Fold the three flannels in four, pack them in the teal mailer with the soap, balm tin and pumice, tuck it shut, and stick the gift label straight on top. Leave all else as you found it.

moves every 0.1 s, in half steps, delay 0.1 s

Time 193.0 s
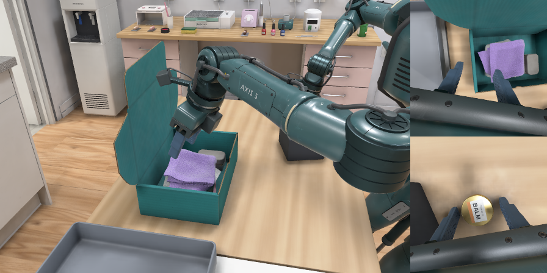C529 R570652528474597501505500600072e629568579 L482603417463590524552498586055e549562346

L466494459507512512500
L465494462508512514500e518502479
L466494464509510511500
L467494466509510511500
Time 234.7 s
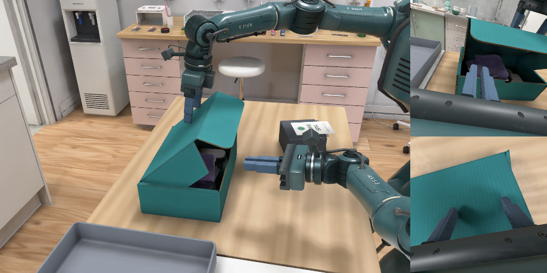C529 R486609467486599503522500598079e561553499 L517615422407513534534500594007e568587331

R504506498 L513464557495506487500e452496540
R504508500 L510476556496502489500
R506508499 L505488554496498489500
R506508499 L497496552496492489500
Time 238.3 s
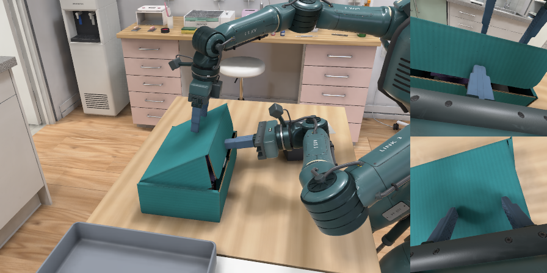C529 R491615466486599504522500598079e561554505 L508622451406525522522500598000e547599366

L498500501
hold
hold
hold
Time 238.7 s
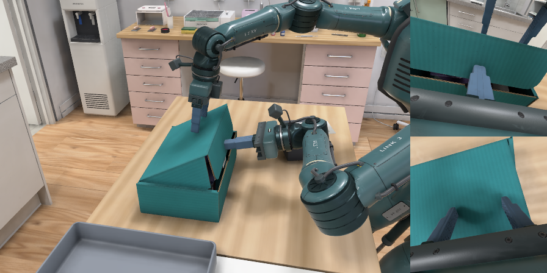C529 R491615466486599504522500598079e561554505 L507623451406525521522500598000e547599366

R502504499 L498502501499500503500
R502506499 L498504501
R503508501 L498506501501500502500
R503508501 L498506501502500504500
R504508498 L498508501
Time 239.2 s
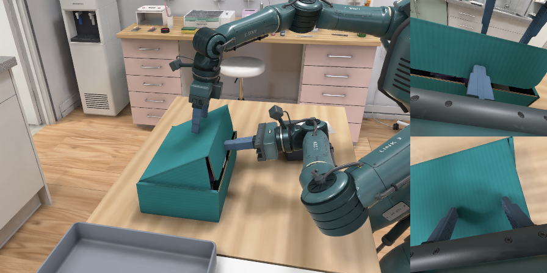C529 R491616465486599503522500598079e561554506 L508624451405523521522500598000e548600366

R504508498 L498506501
R504508498 L498506501501500502500
R504510500 L498506501502500504500
R504512500 L498508501
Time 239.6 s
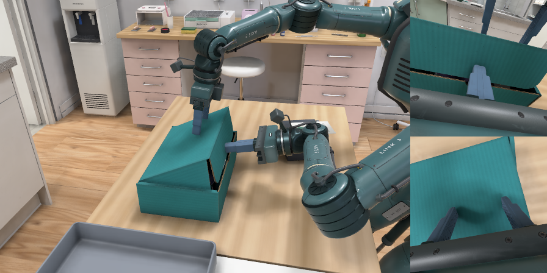C529 R491617465486599504522500598079e561554506 L508625451405522521522500598000e548601366

R504512500 L498506501499500503500
R504512498 L498506501500500504500
R504512498 L498504501
L498502501
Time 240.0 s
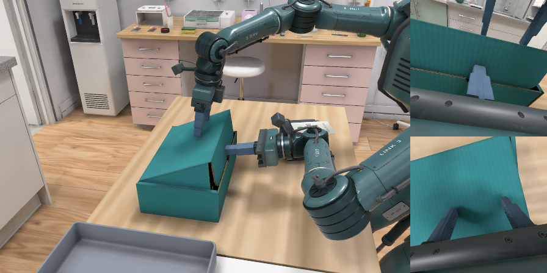C529 R492618465486599503522500598079e561555507 L508627451404520521522500598000e549602366

hold
hold
hold
L508496498e497494499
L518494495
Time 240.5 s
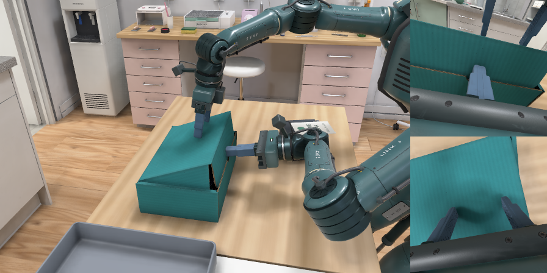C529 R492619465486599503522500598079e561555507 L508627451404519521522500598000e549602366

L524494494
R500504500 L524494494
R502506499 L520490491497502499500
L517490489494504497500
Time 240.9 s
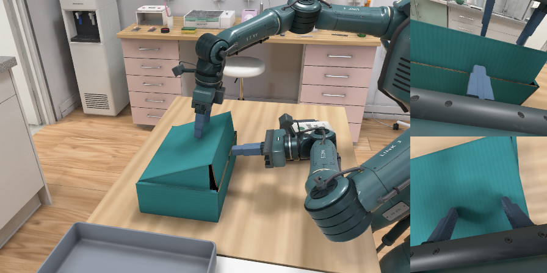C529 R492619465486599503522500598079e561555507 L513626450404519522522500598000e549602365

R502508499 L514488483492506493500
R502508499 L513486479489510492500
R502508499 L509484475486512492500
R502508499 L506484474484512488500e497456458
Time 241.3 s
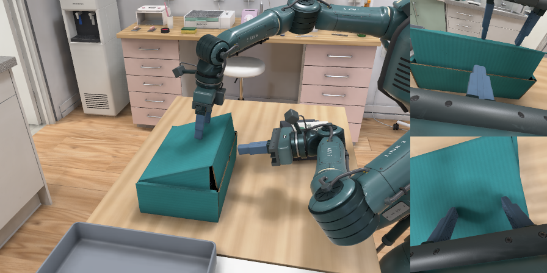C529 R493620465486599503522500598079e561555507 L516623447406524525527505596000e550599361

R502508499 L503482473483514489500
L501482472483514489500
R500506500 L495482471482514487500
R500508500 L492480470482514487500
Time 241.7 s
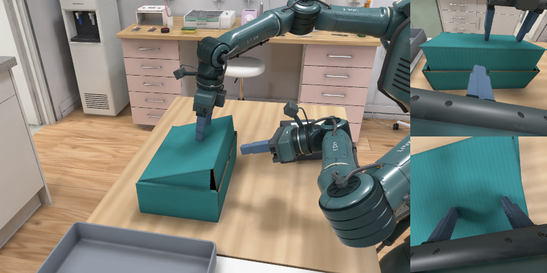C529 R493621465486599503522500598079e561556507 L517620441411535531537514592000e550590351

R502508499 L488478466481516486500
R500508500 L483478461479518487500
R500508500 L482478460478518485500
R500508500 L482478460477518483500
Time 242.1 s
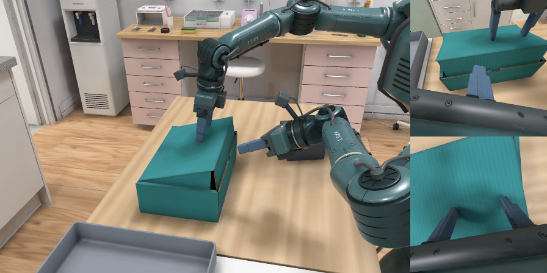C529 R493622465486599503522500598079e560556508 L515615433420548535550523584000e555579340

R500508500 L480478461477518483500
R502510499 L480482463477518483500
R500508500 L480488468478518485500
R500508500e501502502 L481492474478518485500e509468491
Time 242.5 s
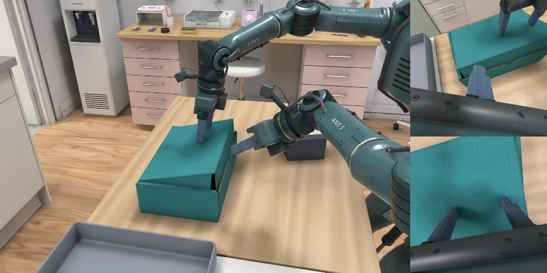C529 R494623465486599503522500598079e560557508 L511611425431563536564529571000e561568332

R500508500e502494499 L481498478478518485500e500472500
R500508500e499500498 L478500485478518485500
R500506500e501502502 L474502487478518485500
R500508500 L473500488478518485500
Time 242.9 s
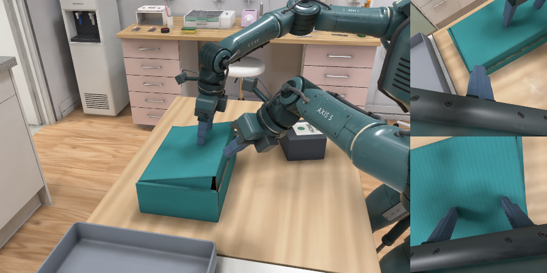C529 R494624465486599503522500598079e560556508 L507609420443575533576532557000e562563331

R500508500 L469500490478518485500
R500508500 L467500491476518486500
R500508500 L466502492479518487500
R500506500 L464502493479516487500
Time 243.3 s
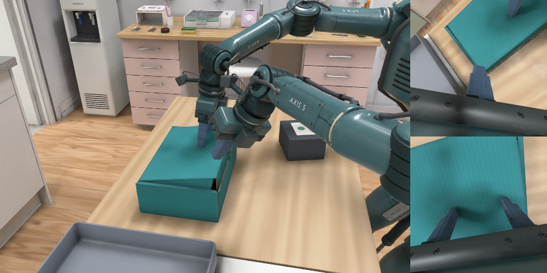C529 R494625465486599503522500598079e560557508 L500609418456586527586531541000e557560336

R500506500 L465500494479516487500
R500508500 L466500496480516488500
R500508500 L466500496483514489500
L467500498485512490500
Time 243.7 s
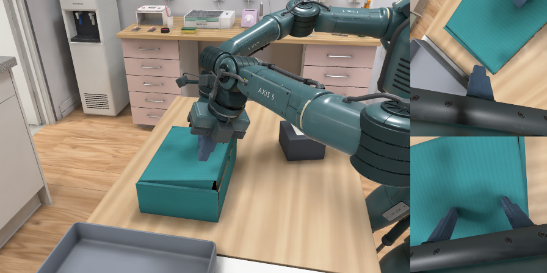C529 R494626465486599503522500597079e560557508 L493609417468593518593527525000e551557343

L470502500486510492500
L475502500489510492500e480490534
L487502501493506495500
hold
